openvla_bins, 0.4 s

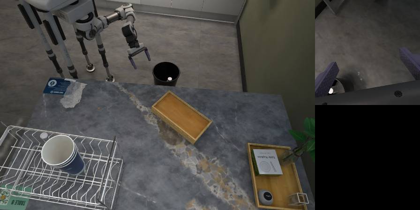R -102 -282 1391, 38 82 42, -76 54 -37, 110. Base. Camera 1704, 4 -54 -84

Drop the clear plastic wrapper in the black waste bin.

81 147 69 125 146 153 255 128 128 128
